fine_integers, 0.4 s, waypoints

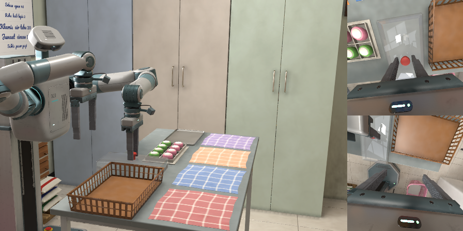R 403 -333 201, 0 0 -100, 0 -100 0, 128. L 530 -156 63, 0 0 -100, -5 -100 0, 46. Base. Camera 1005 -1646 569, -20 96 -21, 98 20 2
40279,-33295,20126,-31400,-4,42,12800,53033,-15616,6317,-31379,773,-13,4600,0,0,0

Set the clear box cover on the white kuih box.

40280,-33198,20159,-31411,-11,33,12800,53007,-15667,6300,-31436,906,-55,3999,0,0,0
